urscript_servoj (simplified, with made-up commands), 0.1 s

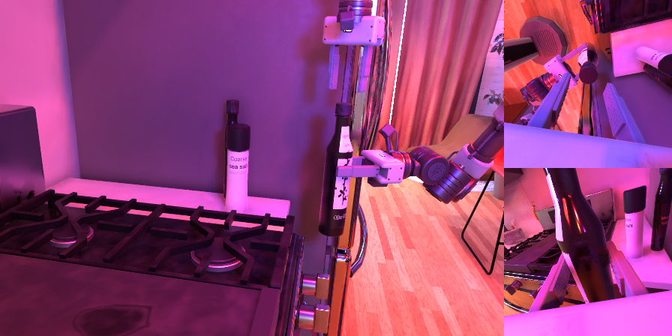R joints 18 27 -60 128 43 -36 6, 542 -42 158, 94 35 0, 35 -94 0, 54. L joints 137 -12 -127 65 -67 61 -132, 530 -47 326, 0 0 -100, 89 -45 0, 53. Torso joints 784. Camera 574 792 405, 17 -94 -30, -98 -18 4
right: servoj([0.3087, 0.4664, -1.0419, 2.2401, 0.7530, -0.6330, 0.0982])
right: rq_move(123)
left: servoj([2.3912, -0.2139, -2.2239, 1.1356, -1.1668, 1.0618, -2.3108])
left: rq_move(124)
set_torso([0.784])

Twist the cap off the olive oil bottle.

right: servoj([0.3084, 0.4668, -1.0415, 2.2408, 0.7534, -0.6313, 0.0977])
right: rq_move(152)
left: servoj([2.3899, -0.2133, -2.2233, 1.1371, -1.1665, 1.0597, -2.3101])
